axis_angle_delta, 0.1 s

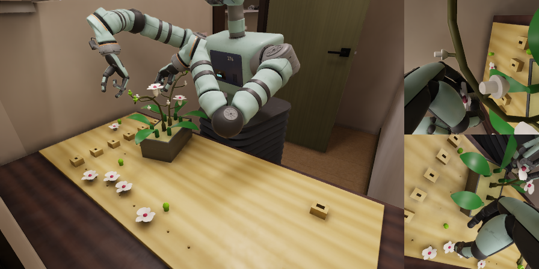R 575 -49 246, 62 19 -76, -78 19 -59, 17, tips 13 19 105, 12 61 105, 6 36 62. L 412 -37 214, 61 6 -79, -14 99 -3, 4, tips 14 -27 90, 15 -48 92, 5 -38 53. Base. Camera 759 693 474, -52 -70 -49, -80 61 -3

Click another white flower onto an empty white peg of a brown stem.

right position: 0.0 0.1 0.0; rotation: -0.96 0.26 0.07 0.1; gripper: 1.8; thumb: 0.0 0.0 0.0; index: 0.0 0.0 0.0; middle: 0.0 0.0 0.0
left position: 0.2 0.1 -0.3; rotation: 0.58 0.81 -0.07 0.2; gripper: 0.0; thumb: 0.3 -1.3 -0.5; index: 0.3 1.4 -0.8; middle: 0.0 0.0 0.0
base: 0.0 0.0 0.0
